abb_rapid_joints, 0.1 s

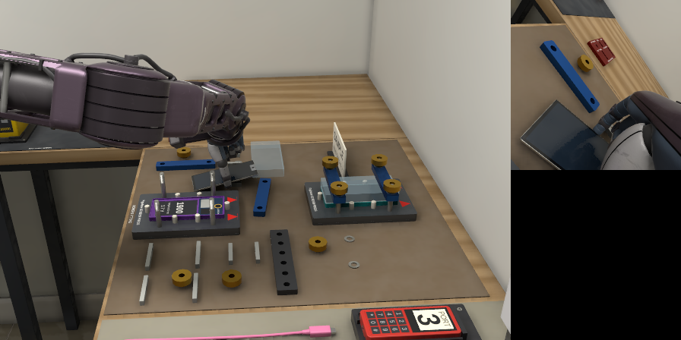R joints 84 43 -107 92 102 -31 -40, 527 -87 22, 15 0 -99, 25 97 4, 34, tips 13 6 105, 13 70 105, 5 36 57, -8 35 52, -18 34 47. Torso joints 618. Base. Camera 190 -968 537, 36 80 -48, 91 -42 -2
MoveAbsJ [84.0,43.1,-107.1,92.2,102.1,-31.4,-39.6], vmax, fine, tool0;
g_MoveTo 34.3;
Set_thumb [12.7,6.3,104.5];
Set_index [13.0,70.1,105.3];
Set_middle [5.3,36.4,57.5];
Set_ring [-8.1,34.6,51.7];
Set_little [-17.5,33.9,46.7];
Set_torso [617.7];
Set_base [0.0,0.0,0.0];

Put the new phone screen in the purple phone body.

MoveAbsJ [84.4,43.2,-107.0,92.5,102.1,-31.8,-39.3], vmax, fine, tool0;
g_MoveTo 19.7;
Set_thumb [12.9,10.9,104.5];
Set_index [13.3,65.3,105.3];
Set_middle [5.3,36.4,57.4];
Set_ring [-8.2,34.7,51.5];
Set_little [-17.3,33.9,46.7];
Set_base [0.1,-0.1,0.0];
